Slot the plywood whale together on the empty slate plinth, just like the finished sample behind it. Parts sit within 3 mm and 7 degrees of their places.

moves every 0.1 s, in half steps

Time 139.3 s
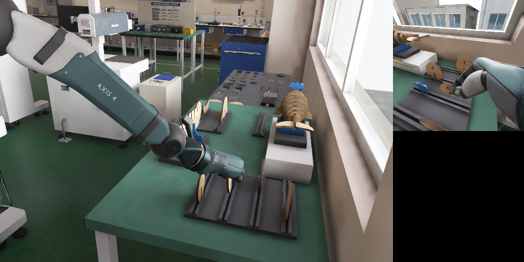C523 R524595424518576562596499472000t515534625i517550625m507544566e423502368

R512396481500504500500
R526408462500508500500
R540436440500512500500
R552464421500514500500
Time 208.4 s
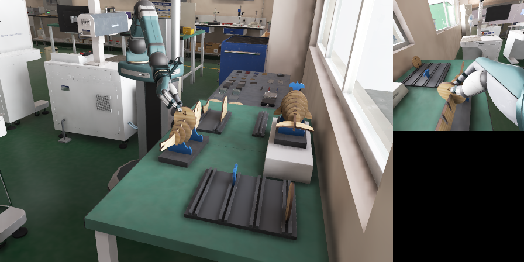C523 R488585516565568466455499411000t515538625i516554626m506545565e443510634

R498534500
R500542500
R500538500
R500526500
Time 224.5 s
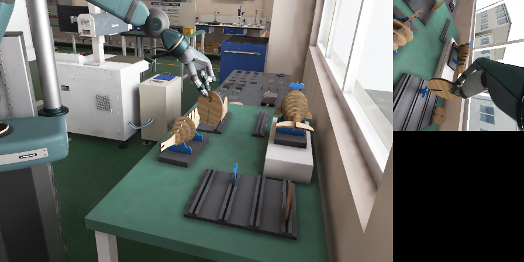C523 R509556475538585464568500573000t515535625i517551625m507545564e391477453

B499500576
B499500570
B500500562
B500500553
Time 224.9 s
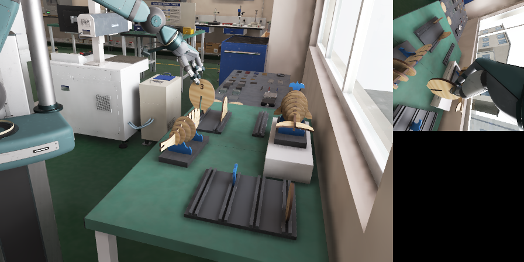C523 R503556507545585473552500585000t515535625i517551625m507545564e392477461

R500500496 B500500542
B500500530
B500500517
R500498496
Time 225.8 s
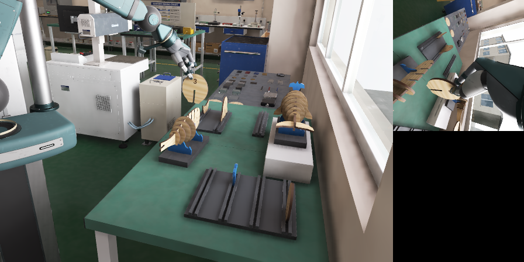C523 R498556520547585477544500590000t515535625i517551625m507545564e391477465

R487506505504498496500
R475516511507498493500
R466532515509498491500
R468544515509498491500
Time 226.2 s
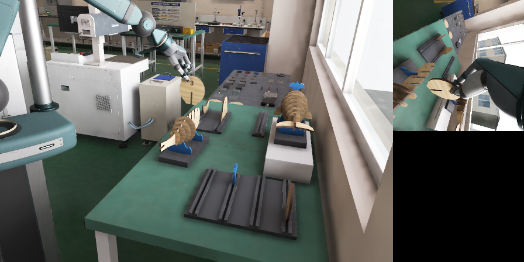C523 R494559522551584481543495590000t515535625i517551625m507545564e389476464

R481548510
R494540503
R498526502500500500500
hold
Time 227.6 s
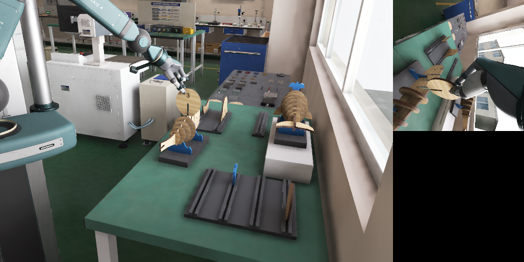C523 R492570523553583482540494591000t515535625i517551625m507545564e392478467

R500540500
R500540500
R500538500
R498532500
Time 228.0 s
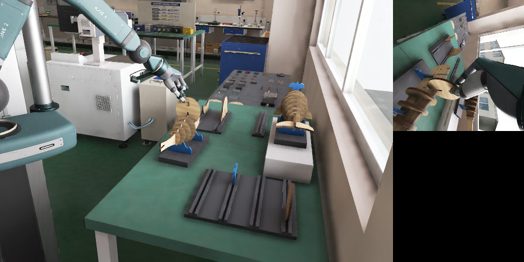C523 R492579523553583482540494591000t515535625i517551625m507545564e396480469

R498526500
R500516500
hold
hold
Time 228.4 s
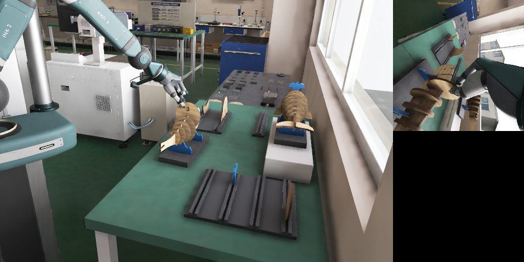C523 R492583523553583482540494592000t515535625i517551625m507545564e398481470

hold
hold
R500502500
R500506500
R500514500
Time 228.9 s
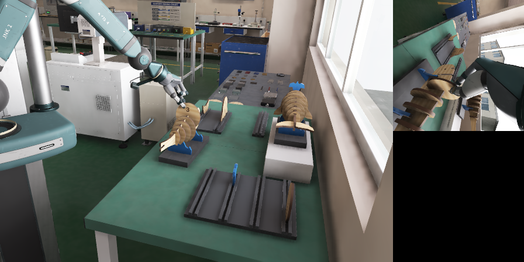C523 R492583523553583482540494592000t515535625i517551625m507545564e398481470

R500524498
R500530498
R500534500
R500532500
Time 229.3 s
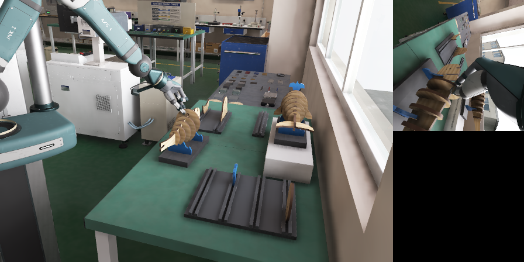C523 R492590523553583482540494591000t515535625i517551625m507545564e401483472

R498528500
R498518500
hold
R500502500
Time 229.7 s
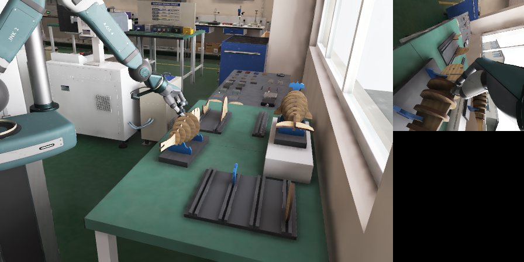C523 R492593523553583482540494592000t515535625i517551625m507545564e403485473

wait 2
Rt501507498i500499499
Rt500502499i500499500
Rt500499500i500501500
Rt500497500i499503501
Rt500495500i499505501
Rt501493499i498514500m500499505
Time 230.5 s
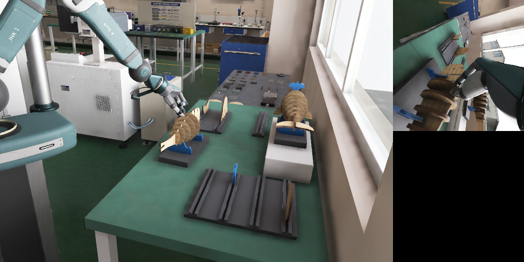C523 R492593523553583482540494592002t515532625i516553626m507545564e403485473

Rt501496500i499511500m500500506
Rt500502500i499506499m500500506
Ri500501499m500500502
Rt500504500m500500502
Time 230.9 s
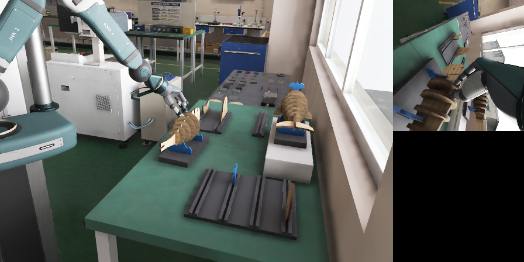C523 R492593523553583482540494592008t515530625i515562626m507544570e403485473

R498498500i500499500m500500502
R492486501
R483470504500498500500t500499500i500501500m499500502
R481448506
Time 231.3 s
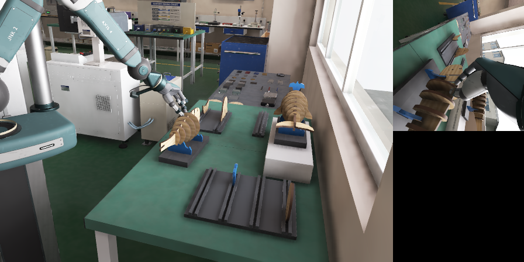C523 R490590524554583482539494592006t515532625i515561626m507544572e401484472

R483436504m500500502
R492438501502500500500
R498452500
R502474500
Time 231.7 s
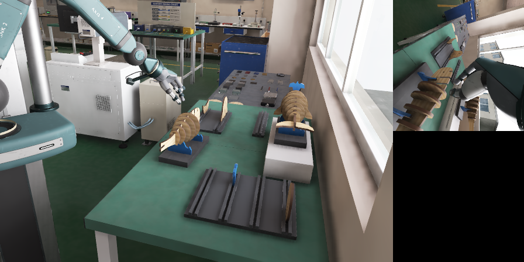C523 R488579524554583483539493592007t515531625i516562625m507544574e394479469

hold
R500500500
hold
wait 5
B500500498
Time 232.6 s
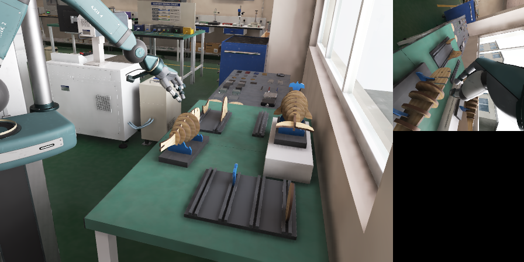C523 R488577524553583483539493592007t515531625i516562625m507544574e394479468

B500500489
B500500476
R500500498 B500500463
B500500452
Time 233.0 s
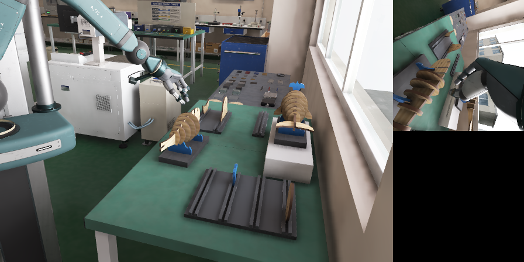C523 R493577514552583479546493589007t515531625i516562625m507544574e394479466

R500500498 B500500442
R500500498 B500500434
B500500426
R500500498 B500500422
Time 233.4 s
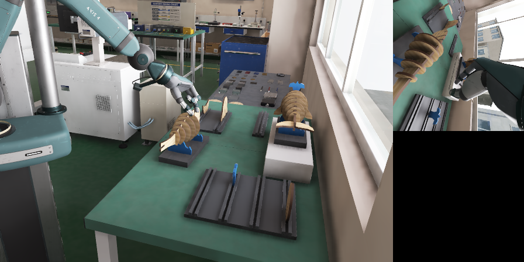C523 R501578486547583469562493578007t515531625i516562625m507544574e394479458

B500500419
B500500418
B500500419
B500500423
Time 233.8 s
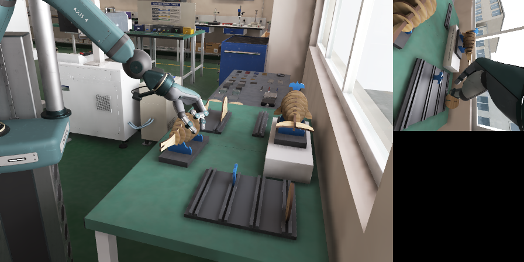C523 R503578451539583459579493562007t515531625i516562625m507544574e393479449

B500500429
B500500437
B500500446
B500500456
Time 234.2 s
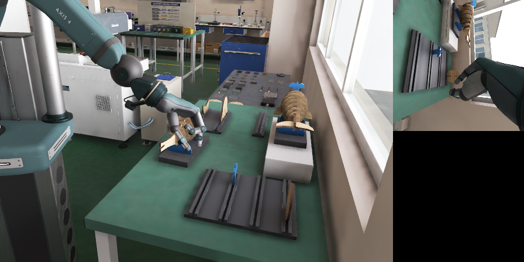C523 R499578425531583453588493547007t515531625i516562625m507544574e390479441

R500500502 B500500468
B500500481
R500500502 B499500493
R500500502 B492500499
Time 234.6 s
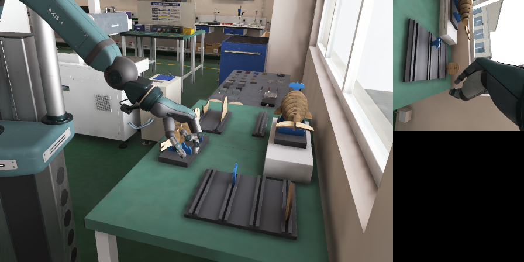C523 R497578418529583452590493543007t515531625i516562625m507544574e389479439

B480500500
B466500500
B454500500
B445500500
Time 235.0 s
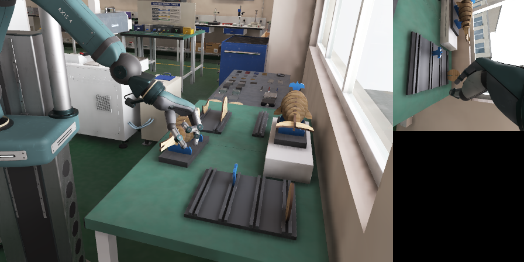C523 R497578433529583452590493543007t515531625i516562625m507544574e389479452

B438500499
B434500499
B433500499
B434500499
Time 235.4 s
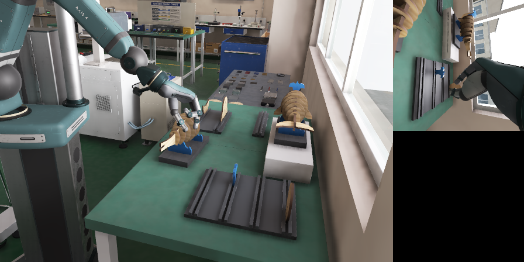C523 R497578460529583452590493543007t515531625i516562625m507544574e389479478

B439500499
B446500499
B456500499
B467500499
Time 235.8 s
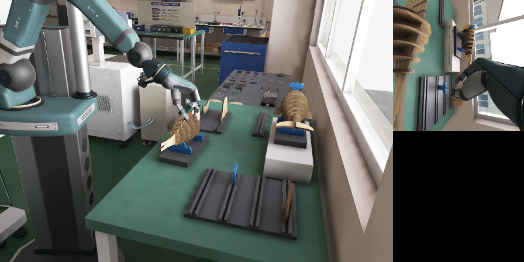C523 R498578481529583452590493542007t515531625i516562625m507544574e390479500

B481500500
B493500503
B500500512
B501500526
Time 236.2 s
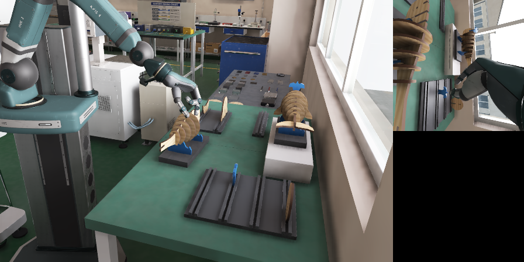C523 R499578486530583453590493544007t515531625i516562625m507544574e390479506

B500500542
R499498506 B500500556
B500500566
R500500500 B500500572
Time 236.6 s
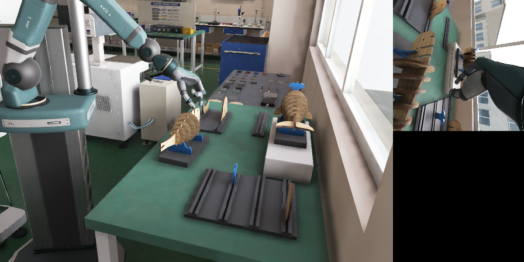C523 R503578511537583458581493558007t515531625i516562625m507544574e393479511

B500500575
R500500502 B500500575
B500500571
B500500563
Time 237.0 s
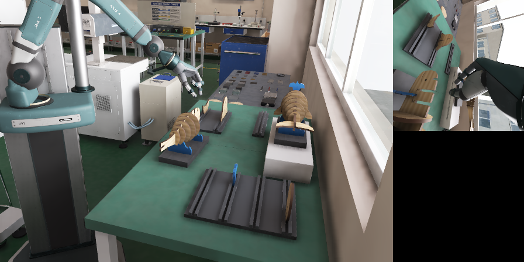C523 R503578543545583467567493574007t515531625i516562625m507544574e395479520

B500500551
R500500498 B500500537
B500500521
R500500498
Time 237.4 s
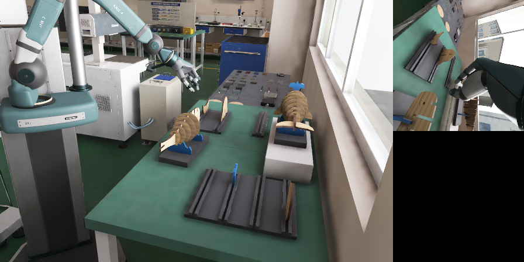C523 R501578556548583471560493580007t515531625i516562625m507544574e396479524

R500500498
hold
hold
hold
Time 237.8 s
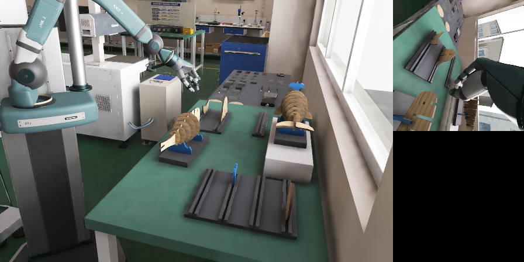C523 R501578556548583471560493580007t515531625i516562625m507544574e396479525

R506500505506504503500
R513498509512510503500
R522498516519516506500
R530498523525520509500
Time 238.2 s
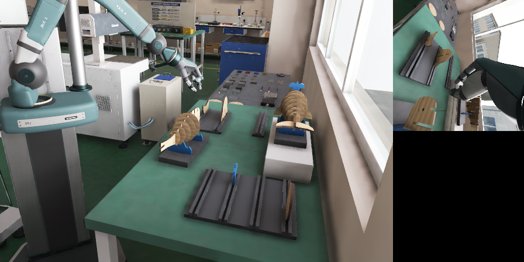C523 R504578558543587476567488573007t515531625i516562625m507544574e398480525

R532498525527522509500
R533498528529522509500
R531498527529524509500
R531498529529524509500
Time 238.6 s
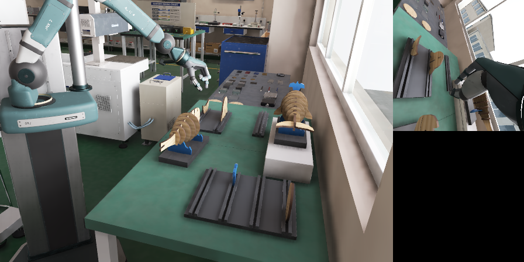C523 R511578564533594488579480558007t515531625i516562625m507544574e403483527

R529498529529522509500
R529498529529522509500
R529498527529522509500
R529500527529522509500
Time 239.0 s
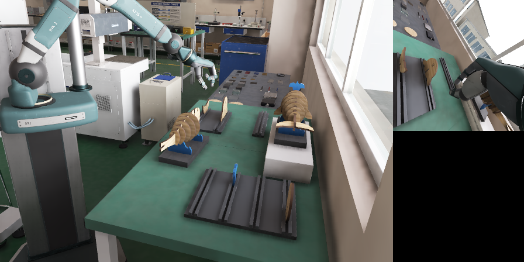C523 R517577571525597503589476539007t515531625i516562625m507544574e408487529

R531500529529522509500
R529500529529522509500
R529500529529522509500
R529500529529524509500
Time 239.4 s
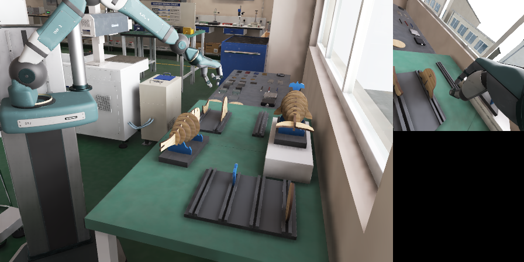C523 R522577577521596517595476522007t515531625i516562625m507544574e413491532

R527500529529524509500
R527500529529522509500
R527500531529522509500
R527502531529522509500
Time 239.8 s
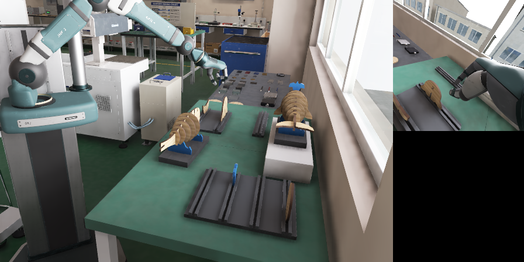C523 R528578584518592534598481501007t515531625i516562625m507544574e417495534

R527500533531522511500
R527502533531522511500
R527504533529522511500
R525512531529522509500
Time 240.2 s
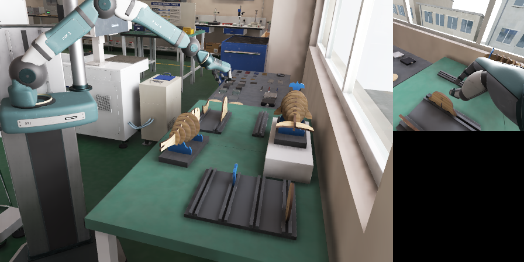C523 R534578592517584552598492480007t515531625i516562625m507544574e421501537

R523538529527520509500
R518564524521516508500
R510570515514510505500
R503556506
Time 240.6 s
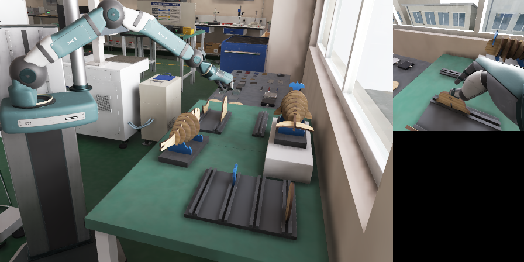C523 R537588597519578560595500470007t515531625i516562625m507544574e427509541

R500532500
hold
R500502498
hold
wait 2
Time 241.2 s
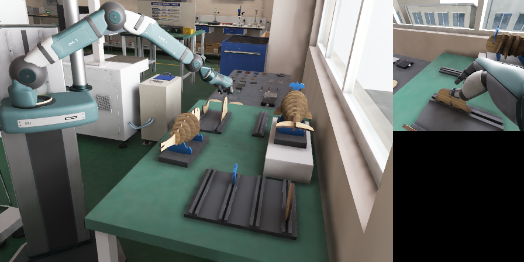C523 R537593597519577561595500470007t515531625i516562625m507544574e428511541

R498514500
R498528500
R498538500
R500536498
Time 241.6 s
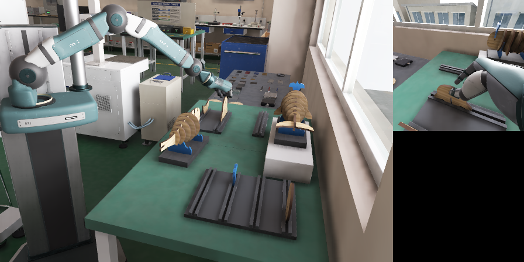C523 R537597597519577561595500470007t515531625i516562625m507544574e429513542

R500524498
R500510500
hold
hold
Rt500506500i500495500
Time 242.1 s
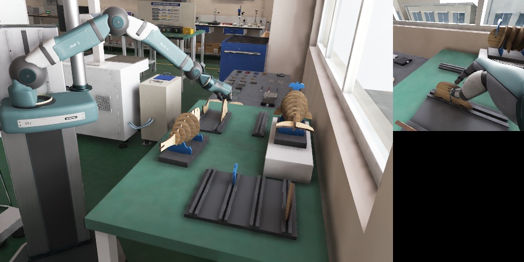C523 R537600597519577561595500470007t515531625i516562625m507544574e430515542

hold
Rt500506500i500495500
Rt500506500i501495500
Rt500505500i501495500
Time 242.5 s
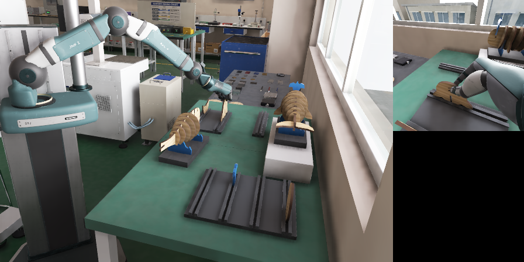C523 R537600597519577561595500470000t515537625i516557626m507544574e430515542

hold
Rt500504498i500496498m500499499
Rt501507497i501493497m500500497
hold
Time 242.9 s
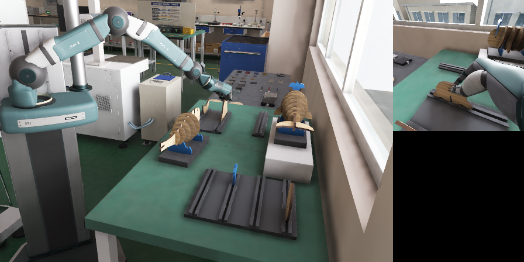C523 R537600597519577561595500470000t515539625i516556626m507544573e430515542

Rt501509498i502492498m500500497
R500496498i501492498m500500497
R500484498m500500497
R498468500
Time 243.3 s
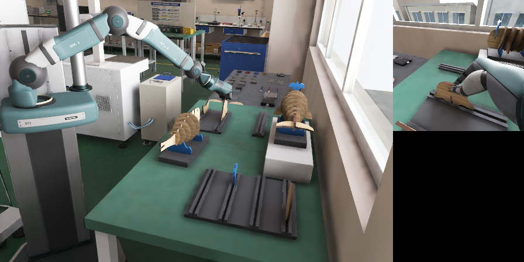C523 R537599596519577561595500470000t515539625i516556626m507544569e430514542

R498440500m500500497
R498414500
R500396500
R498388498t501508497m500500497
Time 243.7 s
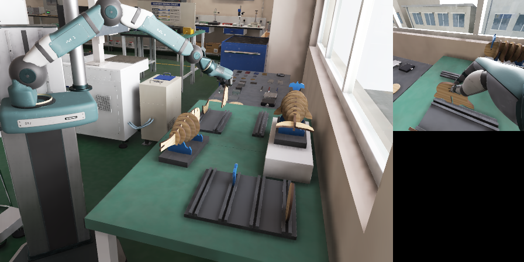C523 R537584596519577561595500470000t515539625i516556626m507544567e425507540

R499388488
R499394472500504500500
R496418441500508500500
R493444411500512500500
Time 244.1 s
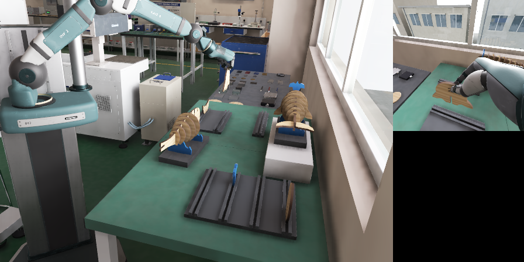C523 R537562588522577560594500466000t515539625i516556626m507544564e419498535

R491472393500514500500
R487490388500516500500
R484500388500516502500
R481500391500516502500
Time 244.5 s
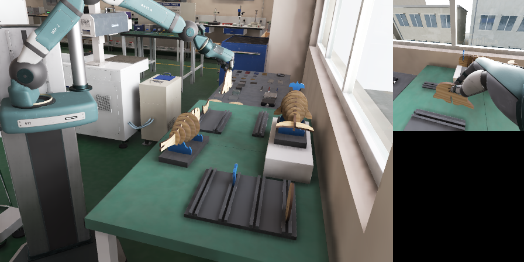C523 R534559565528577557590500456000t515539625i516556626m507544564e413490527

R481500410500512500500
R485500434500510500500
R492500463
R498500484
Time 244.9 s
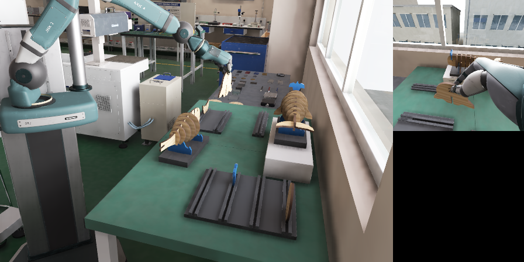C523 R532559554532577555587500450000t515539625i516556626m507544564e409486522

hold
R500500498
hold
hold
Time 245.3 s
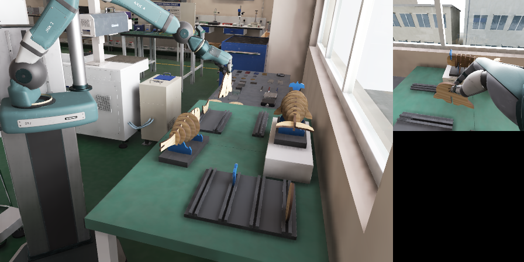C523 R532560553532577555587500450000t515539625i516556626m507544564e409486522

R500490500
R500482500
R500484500500500500500
hold
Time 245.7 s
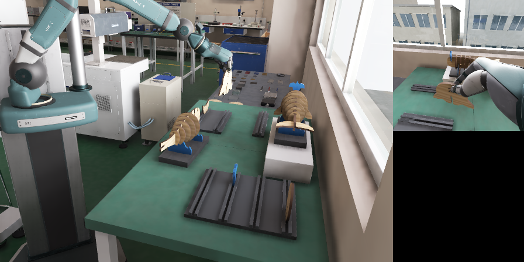C523 R532557553532577555587500450000t515539625i516556626m507544564e408486522

hold
hold
R498500498
B500500494
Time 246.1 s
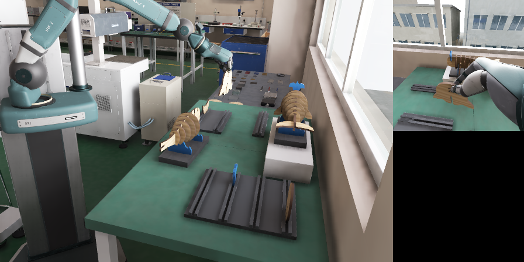C523 R532557553532577555587500450000t515539625i516556626m507544564e408486522

B500500482
B500500467
B500500454
R500500498 B500500442
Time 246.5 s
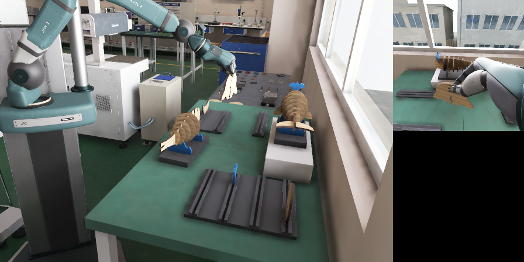C523 R534557535537577552581500442000t515539625i516556626m507544564e408486517

R500500498 B500500433
R498498496 B500500426
R498498498 B500500422
B500500420
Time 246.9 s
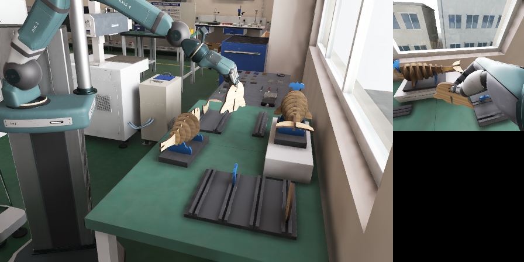C523 R531557496547577542567500426000t515539625i516556626m507544564e405485506

R500500500500500500500 B500500421
B500500424
B500500430
B500500437
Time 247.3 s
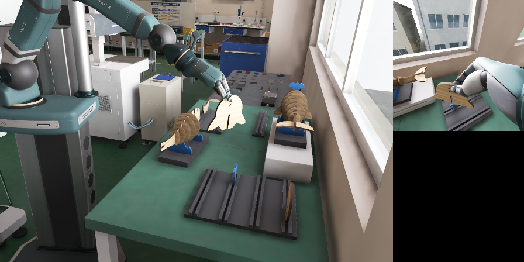C523 R521557460555577532550500413000t515539625i516556626m507544564e399486496

B500500448
R500500502 B500500460
B500500473
B500500487
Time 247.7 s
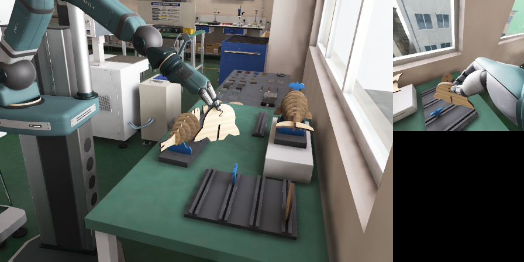C523 R513557443558577526540500408000t515539625i516556626m507544564e395486491

R500498502 B498500496
B494500500
B488500498
R500500502 B483500496
